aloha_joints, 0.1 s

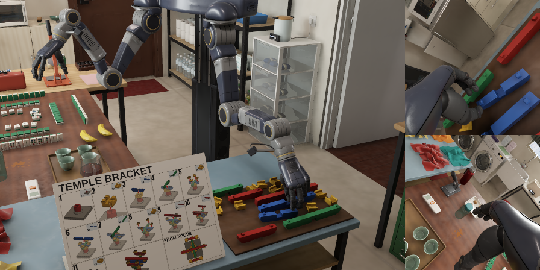R joints 11 45 4 104 7 -113 -11, 521 -280 319, 0 0 -100, 100 0 0, 96, tips 15 -12 123, 21 106 124, 4 106 125, -13 107 122, -28 104 102. L joints 69 28 -1 69 -1 -59 -12, 287 708 66, -13 10 -99, -53 -85 -1, 28, tips 14 -25 125, 24 -68 126, 6 -68 126, -9 -40 66, -22 -39 60. Torso joints 686. Base. Camera 1340 1281 837, -67 -61 -42, -68 73 1
[1.197, 0.496, -0.025, 1.205, -0.022, -1.023, -0.211, 0.29, 0.014, -0.025, 0.125, 0.024, -0.068, 0.126, 0.006, -0.068, 0.126, -0.009, -0.040, 0.066, -0.022, -0.039, 0.060, 0.201, 0.784, 0.074, 1.813, 0.119, -1.968, -0.188, 1.00, 0.015, -0.012, 0.123, 0.021, 0.106, 0.124, 0.004, 0.106, 0.125, -0.013, 0.107, 0.122, -0.028, 0.104, 0.102, 0.686, 0.000, 0.000, 0.000]

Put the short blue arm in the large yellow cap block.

[1.197, 0.490, -0.024, 1.197, -0.022, -1.009, -0.212, 0.25, 0.015, -0.027, 0.125, 0.023, -0.066, 0.126, 0.006, -0.066, 0.126, -0.009, -0.040, 0.066, -0.022, -0.039, 0.060, 0.201, 0.784, 0.074, 1.813, 0.119, -1.967, -0.188, 1.00, 0.015, -0.012, 0.123, 0.021, 0.106, 0.124, 0.004, 0.106, 0.125, -0.013, 0.107, 0.122, -0.028, 0.104, 0.102, 0.686, 0.000, 0.000, 0.000]
